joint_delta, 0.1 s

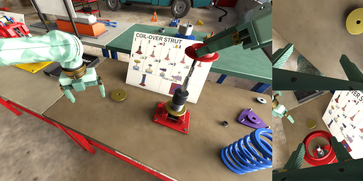R joints 113 57 -65 115 -99 81 -20, 532 -141 354, 37 62 -69, 86 -51 0, 60. L joints 119 53 -103 113 127 -101 112, 501 239 138, 0 0 -100, 35 -94 0, 110. Torso joints 177. Base. Head 6 46. Camera 223 9 489, 69 8 -72, 11 -99 0

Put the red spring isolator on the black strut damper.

R480503497520489478518490 B500500500
